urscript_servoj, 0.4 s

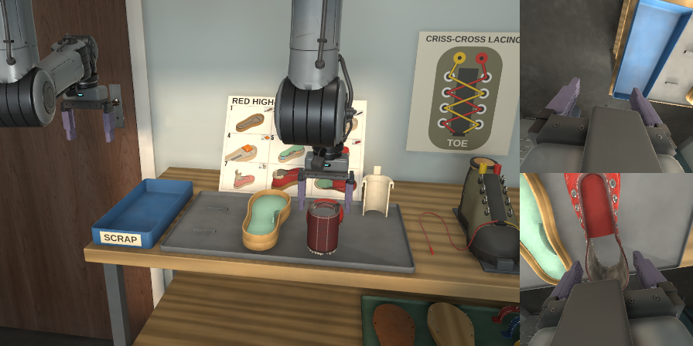R joints -17 -1 3 98 -2 -80 -1, 320 -262 99, 0 0 -100, 0 -100 0, 94. L joints -9 -2 13 111 2 -101 -15, 366 328 225, 0 0 -100, 0 -100 0, 94. Torso joints 770. Base. Camera -682 -280 548, 92 16 -35, 17 -99 0
servoj([-0.3009, -0.0138, 0.0609, 1.7018, -0.0427, -1.3978, -0.0172]) # right
rq_move(0) # right
servoj([-0.1612, -0.0307, 0.2303, 1.9334, 0.0348, -1.7694, -0.2665]) # left
rq_move(0) # left
set_torso([0.770])
set_base([0.000, 0.000, 0.0000])

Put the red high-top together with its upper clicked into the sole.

servoj([-0.2842, -0.0088, 0.0579, 1.6243, -0.0406, -1.3361, -0.0161]) # right
set_base([0.000, 0.000, 0.0003])
